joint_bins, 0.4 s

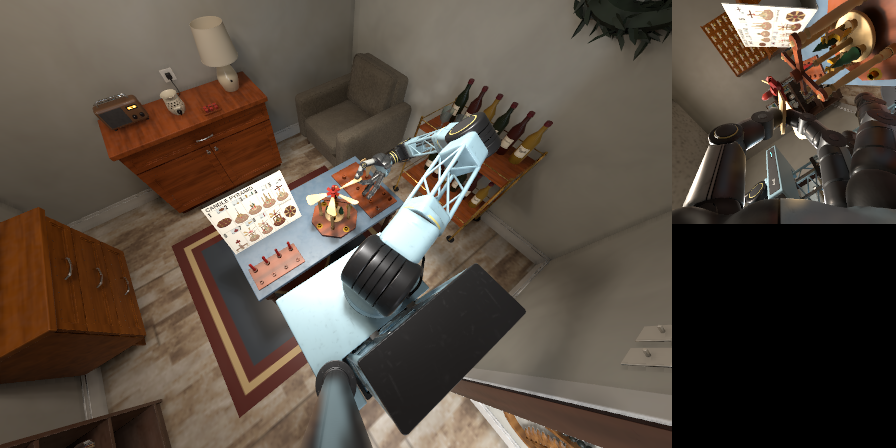R joints 75 82 35 75 12 87 74, 536 -350 291, 10 96 -26, -56 -16 -81, 0, tips 0 -13 175, 30 100 175, 0 7 177, -30 100 175. Torso joints 756. Camera -6 165 1150, 40 -28 -87, -57 -82 0

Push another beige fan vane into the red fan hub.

129 128 131 133 126 123 128 0 128 128 128 128 128 128 128 128 128 128 128 128 129
